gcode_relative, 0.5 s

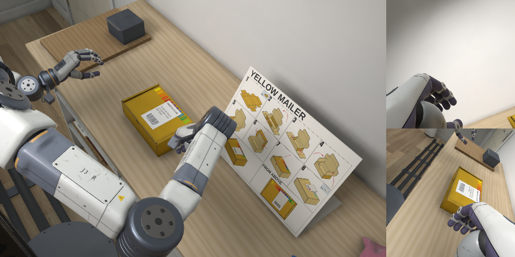R 438 -282 1022, -12 -9 -99, 13 99 -10, 56, tips 15 11 124, 21 83 125, 4 83 126, -12 83 121, -28 85 109. L 416 192 1029, 86 -15 -50, -51 -11 -85, 24, tips 15 -27 125, 21 -66 125, 5 -66 125, -12 -67 122, -27 -69 110. Base. Camera 72 -798 1907, 38 51 -77, 80 -60 0

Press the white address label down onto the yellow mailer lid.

T1 G91 G1 X-0.8 Y-3.4 Z0.9 A0.0 B0.0 C0.0 S56.6
